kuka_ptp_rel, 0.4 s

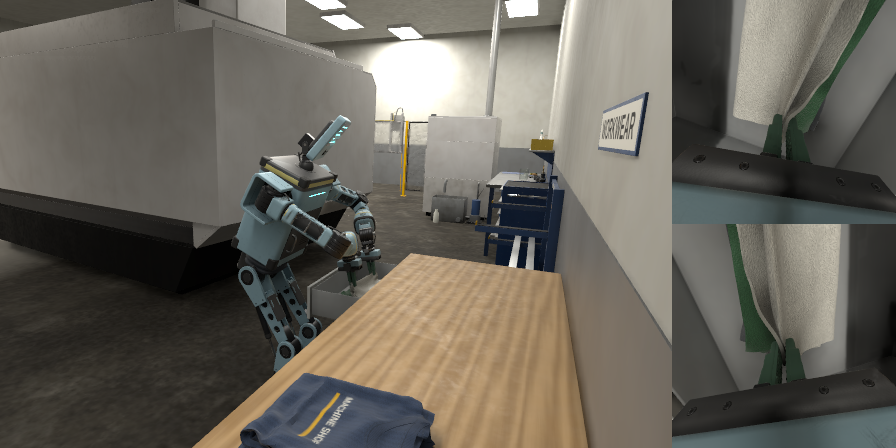R joints 84 -4 -107 98 48 -84 20, 308 93 738, 20 0 -98, 98 0 20, 7. L joints 66 69 -88 127 38 -64 -21, 335 313 734, 21 1 -98, -98 1 -21, 7. Torso joints 440. Base. Camera 988 -1770 1449, -38 90 -20, 92 39 2

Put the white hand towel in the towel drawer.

R: PTP_REL {A1 -0.35, A2 -0.35, A3 -0.51, A4 -0.02, A5 -0.61, A6 -0.32, A7 0.57}
R: GRIP(4.3)
L: PTP_REL {A1 -0.87, A2 0.31, A3 -0.25, A4 0.42, A5 -1.88, A6 0.58, A7 1.01}
L: GRIP(6.9)
